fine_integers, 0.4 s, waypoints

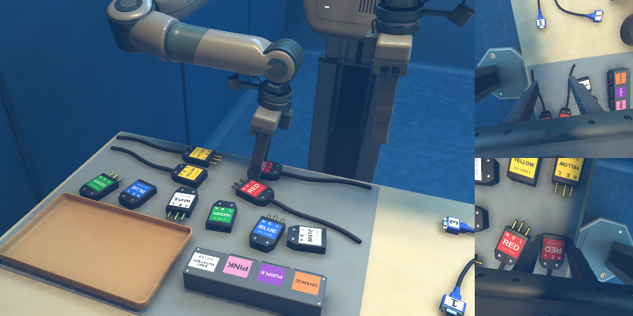R 468 -101 16, 2 -16 -99, -99 -13 0, 50. L 514 143 209, 0 6 -100, 100 9 0, 64. Base. Camera 1201 186 588, -74 -34 -57, -42 91 0
46829,-10136,1559,22770,-20060,1849,4969,51433,14330,20903,-20937,-22872,-646,6438,0,0,0

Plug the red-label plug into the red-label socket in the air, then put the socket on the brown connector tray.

46829,-10136,2359,22776,-20057,1853,3969,51469,14354,20896,-20936,-22872,-645,6438,-4,0,2
